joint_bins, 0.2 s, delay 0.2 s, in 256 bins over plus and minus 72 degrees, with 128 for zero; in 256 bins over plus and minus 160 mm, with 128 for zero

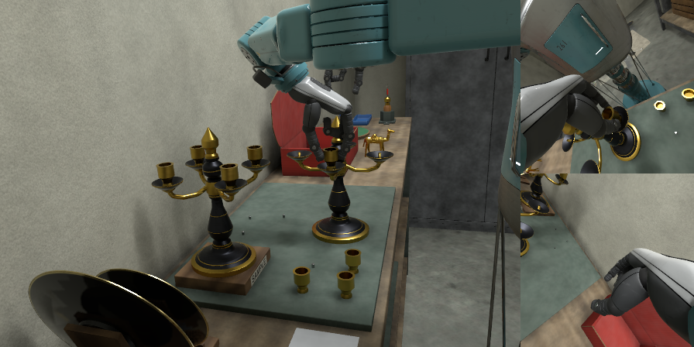R joints 125 75 -114 121 80 -57 31, 470 -302 264, 0 0 -100, 95 32 0, 28, tips 15 17 124, 15 76 125, 6 44 74. L joints 96 15 -92 71 125 -99 -107, 436 64 201, 0 0 -100, 97 26 0, 10, tips 16 -29 124, 15 -65 125, 7 -44 63. Torso joints 317. Camera 288 810 408, 34 -89 -30, -94 -33 -8

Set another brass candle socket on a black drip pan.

128 128 128 128 128 128 128 74 128 128 128 128 128 128 128 128 128 127 143 129 147 125 155 165 40 128 129 128 128 126 128 128 128 128 128
